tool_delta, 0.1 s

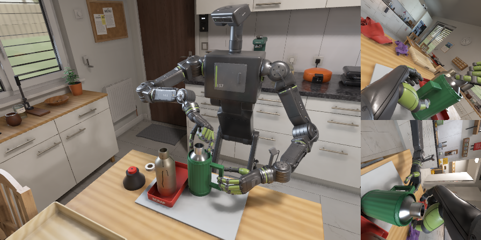R 55 476 702, -27 78 -56, 90 0 -44, 36, tips 15 12 124, 16 81 126, 6 44 65, -10 42 57, -22 41 52. L 144 574 645, -85 14 51, 51 0 86, 50, tips 15 -14 125, 21 -80 125, 3 -79 125, -13 -80 122, -28 -82 110. Base. Camera 703, -2 45 89, 100 5 0

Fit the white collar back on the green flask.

R500500500500500500508t500495500i499506500m500499507r500498505l500499503 L500500500500500500501t500500500i500500500m500500500r500500500l500500500
